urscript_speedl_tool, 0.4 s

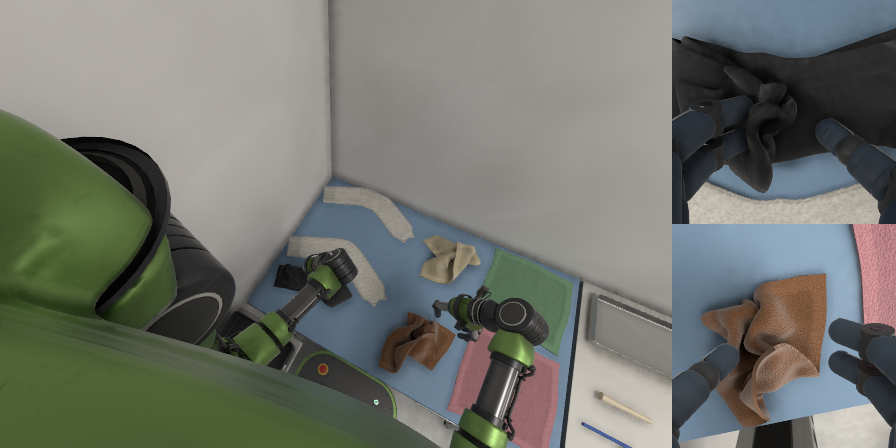R 312 824 169, 0 100 0, 78 0 -63, 58, tips 0 -38 145, 12 37 146, -12 37 146. L -51 924 319, 0 100 0, -84 0 54, 40, tips 0 30 146, 12 -27 146, -12 -28 147. Base. Head 29 60. Camera 1757, 0 86 50, 100 0 0

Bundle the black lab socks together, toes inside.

speedl(in_tool([0.000, 0.000, 0.000, 0.00, 0.00, 0.00]), a=5) # right
rq_move(137) # right
set_thumb([0.000, 0.000, 0.000]) # right
set_index([0.000, 0.000, 0.000]) # right
set_middle([0.000, 0.000, 0.000]) # right
speedl(in_tool([0.001, 0.001, -0.014, 0.00, 0.00, 0.00]), a=5) # left
rq_move(173) # left
set_thumb([0.000, 0.000, 0.000]) # left
set_index([0.000, 0.001, 0.001]) # left
set_middle([0.000, 0.000, 0.000]) # left
set_base([0.000, 0.000, 0.000])
set_head([0.00, 0.00])
